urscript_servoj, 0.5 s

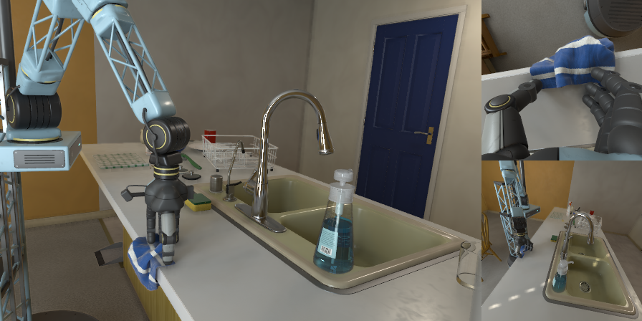R joints 62 40 11 110 -13 32 -132, 434 -498 938, 0 1 -100, 1 100 1, 83, tips 0 -49 176, 30 62 178, 0 57 178, -30 56 178. Torso joints 586. Camera 341 -1307 1332, 32 93 -21, 95 -31 5
servoj([1.0807, 0.6917, 0.1949, 1.9125, -0.2275, 0.5671, -2.2978])
rq_move(117)
set_thumb([0.000, -0.049, 0.176])
set_index([0.030, 0.062, 0.178])
set_middle([0.000, 0.057, 0.178])
set_ring([-0.030, 0.056, 0.178])
set_torso([0.586])

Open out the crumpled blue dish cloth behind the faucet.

servoj([1.0798, 0.6940, 0.1931, 1.9148, -0.2295, 0.5589, -2.2971])
rq_move(124)
set_thumb([0.000, -0.049, 0.177])
set_index([0.030, 0.055, 0.178])
set_middle([0.000, 0.052, 0.178])
set_ring([-0.030, 0.051, 0.178])
